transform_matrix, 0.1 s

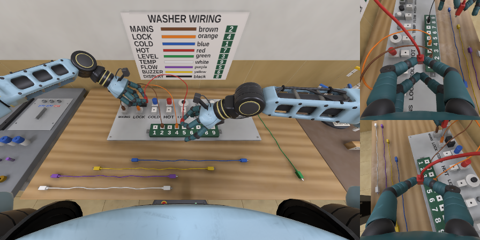R 384 -31 179, 16 67 -73, 97 -24 -1, 8, tips 18 -11 131, 19 13 130, -19 56 133, -19 -59 132. L 507 168 181, -1 -68 -73, -100 1 1, 7, tips 19 12 131, 19 -11 130, -19 -4 130, -19 5 130. Base. Camera 127 0 560, 58 0 -81, -1 -100 0
right matrix: 0.184 0.970 0.159 0.384 0.704 -0.243 0.668 -0.031 0.686 -0.012 -0.727 0.179; gripper: 0.008; thumb: 0.018 -0.011 0.131; index: 0.019 0.013 0.130; middle: -0.019 0.056 0.133; ring: -0.019 -0.059 0.132
left matrix: 0.000 -1.000 -0.011 0.507 -0.731 0.007 -0.682 0.168 0.682 0.008 -0.731 0.181; gripper: 0.007; thumb: 0.019 0.012 0.131; index: 0.019 -0.011 0.130; middle: -0.019 -0.004 0.130; ring: -0.019 0.005 0.130
base: 0.000 0.000 0.000

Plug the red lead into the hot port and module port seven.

right matrix: 0.188 0.969 0.161 0.421 0.699 -0.247 0.672 -0.080 0.690 -0.014 -0.723 0.157; gripper: 0.000; thumb: 0.018 0.004 0.124; index: 0.019 -0.014 0.116
left matrix: -0.004 -1.000 0.001 0.547 -0.728 0.002 -0.686 0.119 0.686 -0.003 -0.728 0.159; gripper: 0.000; thumb: 0.019 -0.009 0.120; index: 0.018 0.024 0.104; middle: -0.019 0.028 0.105; ring: -0.019 -0.027 0.106
